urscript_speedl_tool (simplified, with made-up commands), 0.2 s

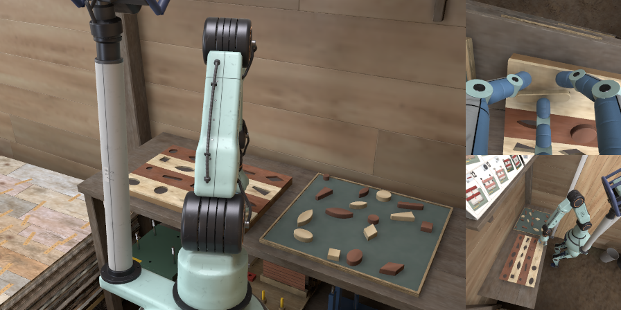R -25 853 1223, 0 100 1, -65 -1 76, 33, tips 0 -25 146, 22 13 146, -21 12 147. Base. Camera 904, -1 48 88, 100 3 0

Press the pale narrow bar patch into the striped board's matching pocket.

speedl(in_tool([-0.053, -0.030, -0.069, 0.02, -0.01, -0.09]), a=5)
rq_move(180)
set_thumb([0.000, 0.000, 0.000])
set_index([0.000, 0.000, 0.000])
set_middle([-0.005, 0.005, 0.000])
set_base([0.000, 0.000, 0.00])
